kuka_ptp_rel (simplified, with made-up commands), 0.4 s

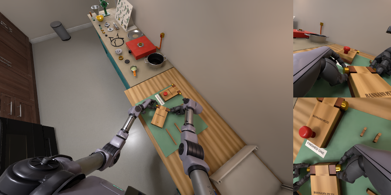R joints 36 -7 43 25 -79 42, 541 -65 900, -46 75 -47, 57 -16 -81, 8, tips 14 30 124, 22 62 125, 5 44 63, -12 43 56, -28 40 51. L joints 4 -6 78 58 -33 -17, 541 68 901, 26 -75 -61, -96 -15 -22, 8, tips 15 -30 124, 22 -62 125, 5 -45 63, -12 -43 56, -28 -40 51. Torso joints 708. Base. Camera 217 24 1720, 40 17 -90, 38 -92 0

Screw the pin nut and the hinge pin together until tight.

R: PTP_REL {A1 -15.16, A2 -1.29, A3 23.42, A4 -1.43, A5 10.71, A6 -8.75}
R: GRIP(9.6)
R: SET_thumb({thumb_x -2.9, thumb_y -15.7, thumb_z 4.5})
R: SET_index({index_x 1.0, index_y 12.1, index_z 4.0})
L: PTP_REL {A1 4.60, A2 -2.27, A3 -0.71, A4 -22.39, A5 -13.25, A6 26.40}
L: GRIP(10.3)
L: SET_thumb({thumb_x -1.2, thumb_y 14.4, thumb_z 4.0})
L: SET_index({index_x 1.0, index_y -13.1, index_z 4.2})
